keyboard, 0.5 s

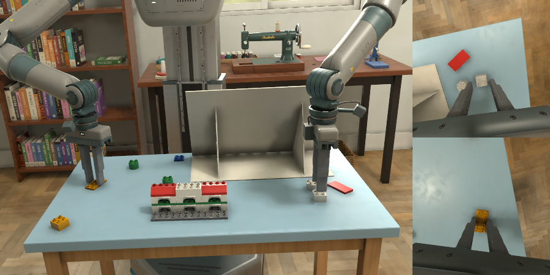R -354 537 1103, 0 100 0, -92 0 40, 28. L 271 506 967, 0 100 0, -5 0 -100, 46. Base. Camera 557, -2 36 93, 100 5 0

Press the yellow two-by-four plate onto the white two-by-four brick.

R> f1 x28
